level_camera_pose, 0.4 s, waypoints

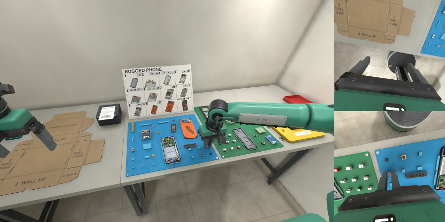R 199 526 398, 0 100 0, -98 0 -20, 12. L -390 314 222, 0 100 0, 98 0 19, 110. Base. Camera 550, 0 62 78, 100 0 0
R550632350500600500402500480012 L403578305500600500598500519110 B500500500

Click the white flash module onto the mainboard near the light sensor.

hold
